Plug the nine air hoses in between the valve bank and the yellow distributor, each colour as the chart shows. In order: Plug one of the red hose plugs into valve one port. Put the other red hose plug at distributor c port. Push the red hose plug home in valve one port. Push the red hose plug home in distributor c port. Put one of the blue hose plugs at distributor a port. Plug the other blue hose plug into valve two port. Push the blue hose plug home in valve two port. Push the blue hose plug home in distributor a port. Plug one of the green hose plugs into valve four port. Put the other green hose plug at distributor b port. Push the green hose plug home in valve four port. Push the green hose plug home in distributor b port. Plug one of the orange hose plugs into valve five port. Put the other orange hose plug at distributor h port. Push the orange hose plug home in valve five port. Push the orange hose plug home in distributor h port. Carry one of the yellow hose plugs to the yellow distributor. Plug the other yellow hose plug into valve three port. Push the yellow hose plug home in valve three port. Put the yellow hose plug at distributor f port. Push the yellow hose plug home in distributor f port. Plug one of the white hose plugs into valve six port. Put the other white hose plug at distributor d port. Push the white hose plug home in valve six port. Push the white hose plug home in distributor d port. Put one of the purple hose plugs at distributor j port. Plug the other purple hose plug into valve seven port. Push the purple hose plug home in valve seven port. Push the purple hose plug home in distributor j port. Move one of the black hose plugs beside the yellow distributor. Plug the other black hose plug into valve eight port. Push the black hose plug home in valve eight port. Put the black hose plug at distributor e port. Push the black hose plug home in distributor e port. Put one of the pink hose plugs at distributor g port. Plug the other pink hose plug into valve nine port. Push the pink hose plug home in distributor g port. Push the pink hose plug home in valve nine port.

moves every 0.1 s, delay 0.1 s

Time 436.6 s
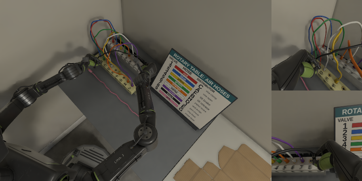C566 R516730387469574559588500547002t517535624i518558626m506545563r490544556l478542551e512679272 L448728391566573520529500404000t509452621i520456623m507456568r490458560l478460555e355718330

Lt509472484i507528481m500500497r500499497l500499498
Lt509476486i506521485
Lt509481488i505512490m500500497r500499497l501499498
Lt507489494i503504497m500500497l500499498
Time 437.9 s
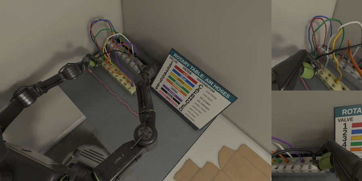C566 R516730387469574559588500547002t517535624i518558626m506545563r490544556l478542551e512679272 L448728391566573520529500404000t509458621i520450625m506457570r490460563l479460556e355718330

Rt503520492 Lt502503501i500501500
Lt502500501
Li499504499
Lt502496499i499506498r500500499
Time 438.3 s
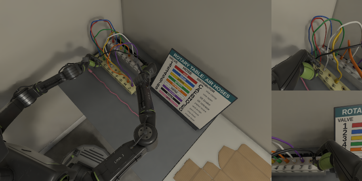C566 R516730387469574559588500547002t518535624i518558626m506545563r490544556l478542551e512679272 L448728391566573520529500404000t512463624i520448626m506456574r490460566l479461560e355718330

Lt503481492i502520490m500500498r500500497l500500498
Lt505469483i505532480m500500497l500500497
Lt507466481i508533478m500500497r500500497
Lt507474487i507525485m500500497r500500497l501499497
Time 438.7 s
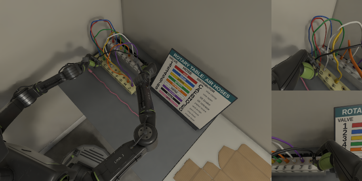C566 R516730387469574559588500547002t518535624i518558626m506545563r490544556l478542551e512679272 L448728391566573520529500404000t509458621i518455623m506456572r490460564l479461557e355718330

Lt507491497i503506497m500500497r500500497
Lt505504503i500492505m500500497r500500497l501499498
Lt504511506i499486507m500500497r500500497l500500498
Lt504512505i500485506m500500497l500500498
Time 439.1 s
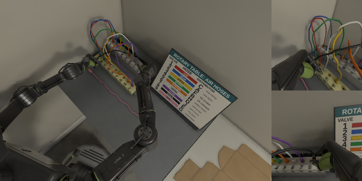C566 R516730387469574559588500547002t518535624i518558626m506545563r490544556l478542551e512679272 L448728391566573520529500404000t509449618i519465619m506456568r490460560l479460555e355718330

Lm500500497r500499498l500500498
Lt503510503m500500499r499498499l500499500
Li501493503r499498501l500500501
Li501493503m500500502
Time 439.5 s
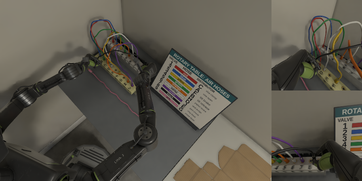C566 R516730387469574559588500547002t518535624i518558627m506545563r490544556l478542551e512679272 L448728391566573520529500404000t509456621i520458621m506456566r490458559l479459553e355718330

Lr500500501
Lt503506502r500500501l500500501
Li501494503
Lm500500501r500500501
hold
Lt502497499i500503498
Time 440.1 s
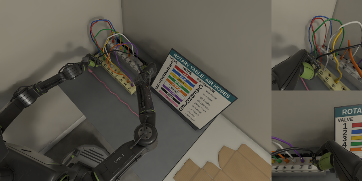C566 R516730387469574559588500547002t518535624i518558627m506545563r490544556l478542551e512679272 L448728391566573520529500404000t511461622i521452624m506456568r490458560l478459555e355718330

Lt503481492i502518490
Lt506469484i505530481m500500498r500500499l501500499
Lt507469483i506530480m500500497r500499497l500499498
Lt510475486i507523484
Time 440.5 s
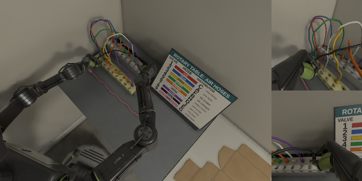C566 R516730387469574559588500547002t518535624i518558627m506545563r490544556l478542551e512679272 L448728391566573520529500404000t509448617i520467616m506456567r490458560l479459554e355718330

Lt508484492i503511493m500500497r500499497l500499498
Lt507491496i502504498m500500497r500499498l500499498
Rt501519493 Lt506499500i501497502m500500497r500499498l500499498
Lt504505503i500492505m500500497r500499498l500499498
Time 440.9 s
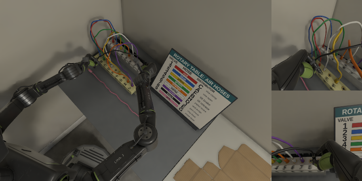C566 R516730387469574559588500547002t518535624i518558627m506545563r490544556l478542551e512679272 L448728391566573520529500404000t510445615i521470616m506455565r490457557l478458551e355718330

Lt503513506i499484508m500499497r499499498l500499498
Lt503515507i500483508m500500498l500500499
Lm500501502r500501502l501501502
Lt503509504m500502504r500502504l501502503
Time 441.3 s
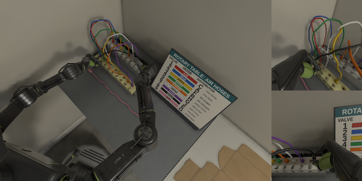C566 R516730387469574559588500547002t517535624i518558627m506545563r490544556l478542551e512679272 L448728391566573520529500404000t509453620i520459622m506454561r489456555l477457550e355718330

Lt503507502m500501505l501502504
Lr500501503
Lt503507502i501493502m500500502
Ll501500501
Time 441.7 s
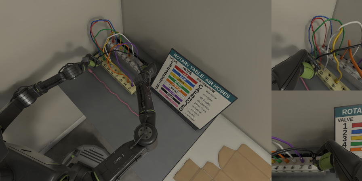C566 R516730387469574559588500547002t517535624i518558627m506545563r490544556l478542551e512679272 L448728391566573520529500404000t509455620i520457622m506456567r490458559l478459554e355718330

Li501493503r500500501
Lt502506502i501494503m500500501
hold
Lt502498499i501504498
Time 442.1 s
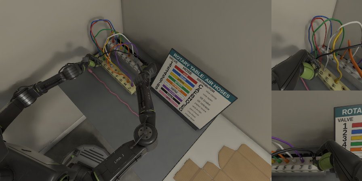C566 R516730387469574559588500547002t517535624i518558627m506545563r490544556l478542551e512679272 L448728391566573520529500404000t511460622i521450625m506456568r490458560l479459554e355718330

Lt503482493i502519490
Lt506470485i504530481m500500499r500500499l500500499
Lt507468483i506531479m500500497r500499497l500500498
Lt510473486i507525483
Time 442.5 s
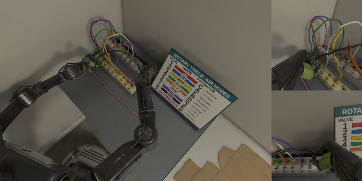C566 R516730387469574559588500547002t517535624i518558627m506545563r490544556l478542551e512679272 L448728391566573520529500404000t509448617i520466617m506456567r490458560l479459554e355718330

Lt509483491i504512492m500500497r500499497l500499498
Lt508488494i503506496m500500497r500499498l500499498
Lt506495498i502501500m500500497r500499498l500499498
Lt505503502i500495503m500500497r500499498l500499498
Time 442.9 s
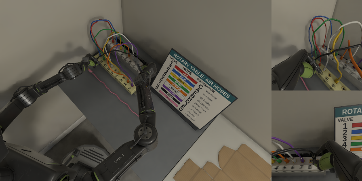C566 R516730387469574559588500547002t517535624i518558627m506545563r490544556l478542551e512679272 L448728391566573520529500404000t510444615i521470616m506454565r490457556l478459551e355718330

Lt503511505i500487507m500500497r500499498l500499498
Lt503516506i500482508r499499498
Lt503514506i500484507m500501500r500501501l501501501
Lm500501503r500502503l501501503
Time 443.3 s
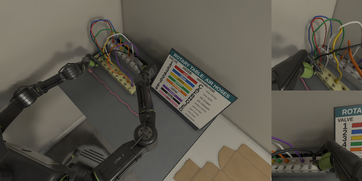C566 R516730387469574559588500547002t517535624i518558627m506545563r490544556l478542551e512679272 L448728391566573520529500404000t509452619i520461621m506454562r490456554l478457549e355718330

Rt503519493 Lt503507503i501492503m500501504r500502504l501502504
Li501493503m500501504r500501504l501501503
Li501493503l501501502
Lm500500502l500500502
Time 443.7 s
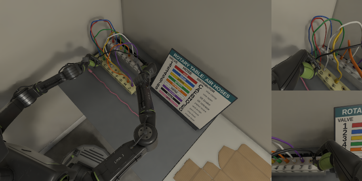C566 R516730387469574559588500547002t517535624i518558626m506545563r490544556l478542551e512679272 L448728391566573520529500404000t509455621i520456623m506456566r490458559l479460553e355718330

Lt502506502l500500501
Lt502504501
Lt502498499i500504498m500500501r500500501
Lt504482493i503519491
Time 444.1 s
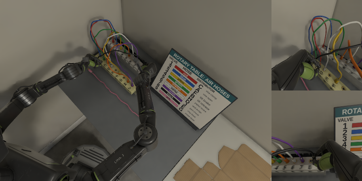C566 R516730387469574559588500547002t517535624i518558626m506545563r490544556l478542551e512679272 L448728391566573520529500404000t511461622i521451625m506456568r490458560l478460554e355718330

Lt506470485i505530481m500500499r500500499l500500499
Lt507468483i507532479m500500497r500499497l500499498
Li508526482
Lt509483491i504512491m500500497r500499497l501499498
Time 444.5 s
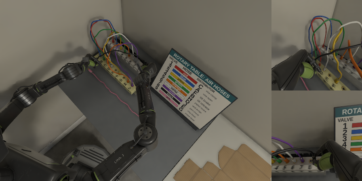C566 R516730387469574559588500547002t517535624i518558626m506545563r490544556l478542551e512679272 L448728391566573520529500404000t509445615i521471614m506455566r490458559l478459553e355718330

Lt507489495i502505497m500500497l500499498
Lt506497500i501498502m500500497r499499498
Lt504505503i500491505m500500497r499499498l500499498
Lt503513505i499485507m500499497r500499498l500499498
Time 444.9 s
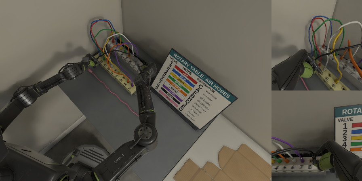C566 R516730387469574559588500547002t517535624i518558626m506545563r490544556l478542551e512679272 L448728391566573520529500404000t510445616i520469616m506455564r490457556l478458551e355718330

Lt503515506i500483508m500500498l500500499
Li501485506m500501501r500501502l501501502
Lm500502504r500502503l501502503
Lt503507503m500501504r500502504l501502504
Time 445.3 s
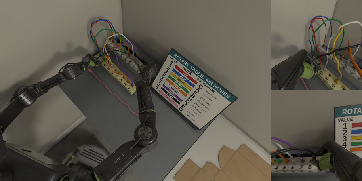C566 R516730387469574559588500547002t517535624i518558626m506545563r490544556l478542551e512679272 L448728391566573520529500404000t509454620i520458622m506455563r490457556l478458551e355718330

Li501493503m500501504r500501503
Lt503507502
Li501494503r500500501l500500501
Lr500500501
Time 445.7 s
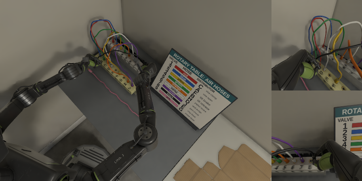C566 R516730387469574559588500547002t517535624i518558626m506545563r490544556l478542551e512679272 L448728391566573520529500404000t509456621i520455623m506456567r490458560l478460554e355718330

Lt503500500i500501500m500500501
Lt504483493i502518491l501500501
Lt506470485i505531481m500500499r500500499l501500499
Lt507468483i507532478m500500497r500499497l500499498
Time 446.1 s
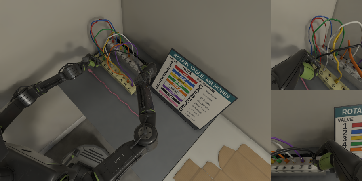C566 R516730387469574559588500547002t517535624i518558626m506545563r490544556l478542551e512679272 L448728391566573520529500404000t511459621i519453624m506456568r490458560l478460555e355718330

Lt510471485i508528481l500499498
Lt509483491i504512491m500500497r500499497l500499498
Lt507489495i502504497m500500497r500499498l500499498
Lt506497499i501498502r500499498
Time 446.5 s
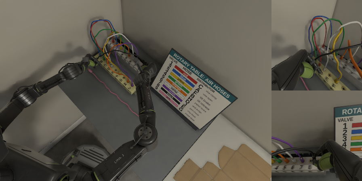C566 R516730387469574559588500547002t517535624i518558626m506545563r490544556l478542551e512679272 L448728391566573520529500404000t510444615i521471615m506455566r490457557l478459552e355718330

Lt504505503i500491506m501500497r499499498l500499498
Lt503513505i499485508m501500497r499499498l500499498
Lt503516506i500483507l500500499
Lt503514506m500500501r500501502l501501502
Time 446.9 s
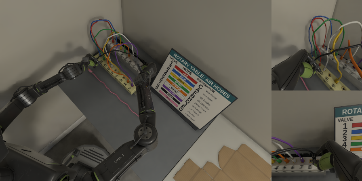C566 R516730387469574559588500547002t517535624i518558626m506545563r490544556l478542551e512679272 L448728391566573520529500404000t510450618i520463620m507455562r489456555l478457549e355718330

Lt503510504m500501503r500502504l501502503
Lt503507503m500501504l501501504
Li501493503m500501504r500501503l501501503
hold
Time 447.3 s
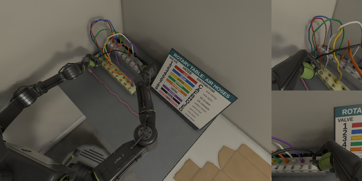C566 R516730387469574559588500547002t517535624i518558626m506545563r490544556l478542551e512679272 L448728391566573520529500404000t509455620i520457622m507456565r490458558l478459553e355718330

Lt503507502i501493503
Lt502507502r500500501
hold
Lt502502501i500500501
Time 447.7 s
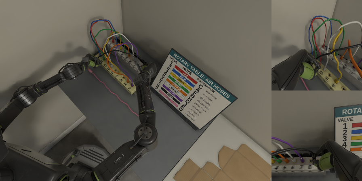C566 R516730387469574559588500547002t517535624i518558626m506545563r490544556l478542551e512679272 L448728391566573520529500404000t510459621i521452624m507456567r490458560l479460554e355718330

Lt503491497i501510496m500500501l500500501
Lt505476490i503525487l501500500
Lt506467482i504532477m500500498r500500498l500500499
Lt507472485i504528481m500500497r500499497l500499498
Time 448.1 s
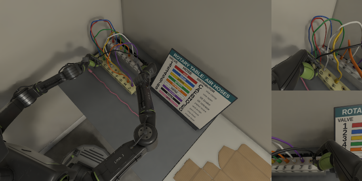C566 R516730387469574559588500547002t517535624i518558626m506545563r490544556l478542551e512679272 L448728391566573520529500404000t510452619i520460621m507456568r490458560l479460555e355718330

Lt508481490i506516488l500499498
Lt506493497i502502499m500500497r500499497l500499498
Lt505500501i500495503m500500497l500499498
Lt504508504i500488506r500499498l500499498
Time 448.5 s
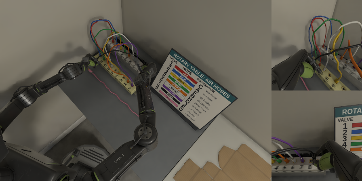C566 R516730387469574559588500547002t517535624i518558626m506545563r490544556l478542551e512679272 L448728391566573520529500404000t510445616i521469616m507455565r490457557l478459552e355718330

Lt503516507i500482508m500500497r500499498l500499498
Lt503516507m500500498r500500499l500500499
Lt502512505m500500501r500501502l501501502
Lm500501504r500502503l501502503
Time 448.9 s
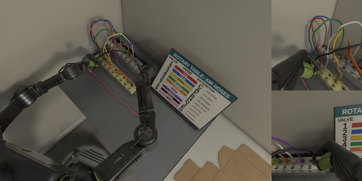C566 R516730387469574559588500547002t517535624i518558626m506545563r490544556l478542551e512679272 L448728391566573520529500404000t509454620i520458621m507455562r490457555l478458550e355718330

Lm500501504r500501504l501501503
Lm500501503l501501502
Li501494503m500500502r500500502l501500502
hold
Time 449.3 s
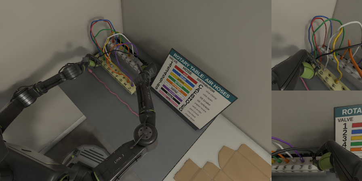C566 R516730387469574559588500547002t517535624i518558626m506545563r490544556l478542551e512679272 L448728391566573520529500404000t509456621i520456622m507456567r490458559l479460554e355718330

Li501495502l500500501
Lt502500500i500502499
Lt503484494i502517492
Lt505471485i504529483m500500499r500500499l500500499
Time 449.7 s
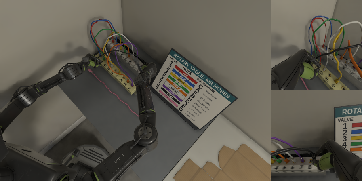C566 R516730387469574559588500547002t517535624i518558626m506545563r490544556l478542551e512679272 L448728391566573520529500404000t511460623i521452624m507456568r490458560l478460555e355718330

Lt507467482i507532479m500500497r500500498l500499498
Li508528481r500499497
Lt509482490i504513490m500500497l500499498
Lt508489495i503505497m500500497r500499497l500499498
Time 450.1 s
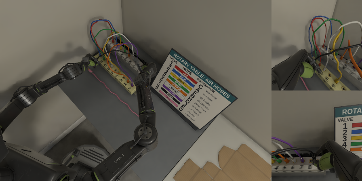C566 R516730387469574559588500547002t517535624i518558626m506545563r490544556l478542551e512679272 L448728391566573520529500404000t509444615i521471614m507455566r490458558l478459553e355718330

Lt506497499i501498501m500500497l500499498
Lt504505502i500492505m500500497r500499498l500499498
Lt503512505i499485508m500499497r499499498l500499498
Lt503516507i500482509m500500498
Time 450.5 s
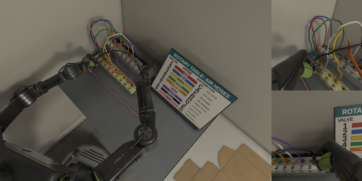C566 R516730387469574559588500547002t517535624i518558626m506545563r490544556l478542551e512679272 L448728391566573520529500404000t510446616i519467617m506454563r490457555l478458550e355718330

Lm500501501r500501501l501501502
Lt502510504m500502504r500501503l501502503
Lt503508503i501492503m500501505r500502504l501502504
Lt503508503m500501504r500501503l501501503
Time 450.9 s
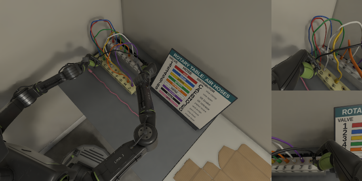C566 R516730387469574559588500547002t517535624i518558626m506545563r490544556l478542551e512679272 L448728391566573520529500404000t509454620i520457622m506456564r490457557l478459552e355718330

Lt503507502r500501502
Lr500500502
Lm500500501
Lt502496499i502505498r500500501l500500501
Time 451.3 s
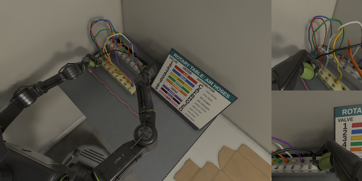C566 R516730387469574559588500547002t517535624i518558626m506545563r490544556l478542551e512679272 L448728391566573520529500404000t511460622i521451625m506456567r490459560l479459554e355718330

Lt503480492i503521489
Lt506468483i505532479m500500499r500500499l500500499
Lt507470483i506530479m500500497r500499497l500499498
Lt509477487i506520485
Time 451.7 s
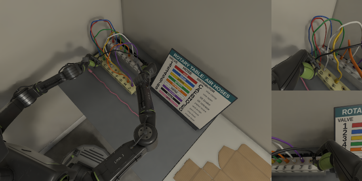C566 R516730387469574559588500547002t517535624i518558626m506545563r490544556l478542551e512679272 L448728391566573520529500404000t509447616i521469616m506456567r490458560l478459554e355718330

Lt507487493i503507495m500500497r500499497l500499498
Lt506495498i502500501m500500497l500499498
Lt505502501i500494504m500500497r500499498l500499498
Lt503510505i500487508m500500497r500499498l500499498
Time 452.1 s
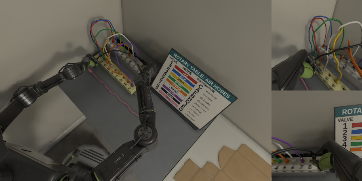C566 R516730387469574559588500547002t517535624i518558626m506545563r490544556l478542551e512679272 L448728391566573520529500404000t510444615i521469616m506455564r490457557l478458551e355718330

Lt502517507i499481509r500499498l500499498
Lt502516507i500482508m500500499r499500500l501501500
Li501487505m500501502r500501502l501502502
Lm500501504r500502504l501502504
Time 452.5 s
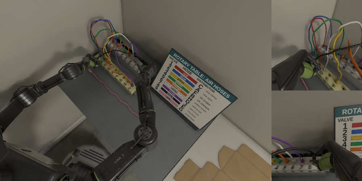C566 R516730387469574559588500547002t517535624i518558626m506545563r490544556l478542551e512679272 L448728391566573520529500404000t509455620i520457622m506455562r490457555l478458550e355718330

Lt503506502m500501504
Lm500500503r500501503l501501502
Lt503490496i502511495m500500502l501501502
Lt504475489i504525486m500500501l500500501
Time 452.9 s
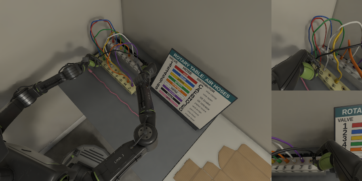C566 R516730387469574559588500547002t517535624i518558626m506545563r490544556l478542551e512679272 L448728391566573520529500404000t512461622i521450625m506456567r490459559l479460554e355718330

Lt506467482i503532479m500500499r500499499l500499499
Lt507474486i503524485m500500497r500499497l500499498
Lt508482490i505517488
Lt508486492i504510492m500500497r500499498l500499498
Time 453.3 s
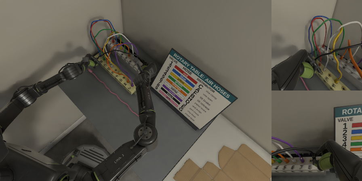C566 R516730387469574559588500547002t517535624i518558626m506545563r490544556l478542551e512679272 L448728391566573520529500404000t510445615i521470616m506455566r490458558l478459553e355718330

Lt507490495i504507495m500500498r500500498
L496500494t506495497i503501499m500500499r500500499l500500499
L491502485499500500500t501510503i500484507m500502503r500501502l501502502
L489512482496503498500t498526507i498467511m500502507r500502507l501503505
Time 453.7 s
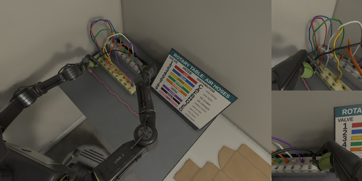C566 R516730387469574559588500547002t517535624i518558626m506545563r490544556l478542551e512679272 L446729388566573520529499404000t510445614i520468616m506455565r490458557l478459552e353720329

L490526486491506495500t497531508i497463510m500501505r500501505l500501505e480511493
L493529492489507494500i499471507m500500506l500501503
L496522497492506495500t504512503i498488501m500500504r500500502l500500502
L499512498495504497500t506504502i499497500
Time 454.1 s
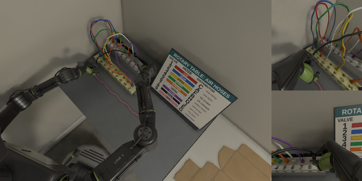C566 R516730387469574559588500547002t517535624i518558626m506545563r490544556l478542551e511679272 L444740384572569504520485403016t508474623i518431626m506456573r490459562l478461557e346724326

L499503499t505500501i498500499r500500502l501500502
Li499501500r500500502
Lt501498500i499501500r500500502l500500502
Ll500500501
hold
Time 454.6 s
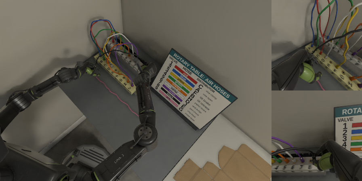C566 R516730387469574559588500547002t517535624i518558626m506545563r490544556l478542551e512679272 L444741384573568502519483403014t514474624i516432626m506457574r490459566l479461559e346724326

Lt501499501i499501500
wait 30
R498499500
R496502505500499499500e492500509
R493506510
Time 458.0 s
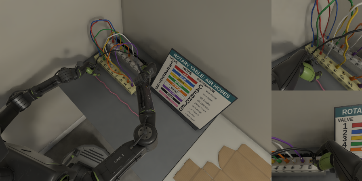C566 R516731388469575559588500547002t517535624i518558626m506545563r490544556l478542551e510679273 L444741384573568502519483403013t514473625i515432626m506457574r490459566l479461559e346724326

R492507511500500498500t504521492i502478491 L499499499
R492508510499501498500t503519493i501480492
R495505507500501498500
R497502504i503481493
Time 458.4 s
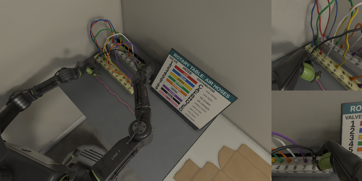C566 R513734393471576558588498547002t519535624i516558626m506545563r490544556l478542551e505681278 L444741384573568502519483403013t514473625i515432626m506457574r490459566l479461559e346725326

R499500500500500499500t501519493
hold
R499498498
hold
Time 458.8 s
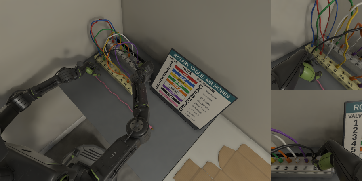C566 R513735394471576558588497547002t519535624i516558626m506545563r490544556l478542551e504681279 L444741384573568502519483403013t514473625i515432626m506457574r490459566l479461559e346725326

hold
hold
Rt500519493
R499499497
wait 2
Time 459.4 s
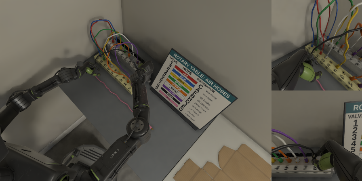C566 R513735394471576558588497547002t518535624i516558626m506545563r490544556l478542551e505681279 L444741384573568502519483403013t514473625i515432626m506457574r490459566l479461559e346725326

Rt500519493i504480492
hold
hold
hold
